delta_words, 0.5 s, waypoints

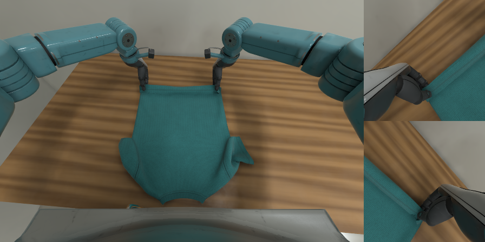R 150 428 443, 0 91 -42, 0 42 91, 1, tips 15 39 123, 19 56 126, 4 54 124. L -164 428 442, 0 91 -42, 0 -42 -91, 1, tips 15 -39 124, 21 -56 125, 4 -56 126. Base. Head 0 58. Camera 464, 0 85 53, 100 0 0

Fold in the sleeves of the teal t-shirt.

R up 4 away 6 open 46t500477501i503523499m501523501 L up 2 away 6 open 46t501524501i500477500m500477500 B500500500
